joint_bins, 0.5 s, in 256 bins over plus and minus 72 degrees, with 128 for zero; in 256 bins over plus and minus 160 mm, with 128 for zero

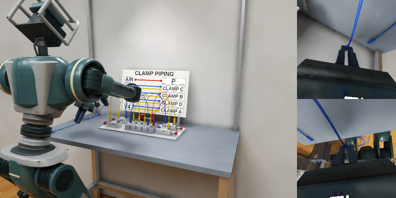R joints 72 8 -86 93 103 -84 87, 292 83 99, -49 18 -86, -9 -98 -16, 12. L joints 90 20 -113 47 92 -41 -134, 732 199 100, 55 -7 -83, -17 97 -20, 10. Torso joints 409. Base. Camera -665 -823 462, 89 42 -19, 43 -90 -1

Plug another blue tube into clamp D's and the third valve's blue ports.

134 173 135 168 114 124 89 0 139 141 128 149 143 106 174 0 127 128 128 128
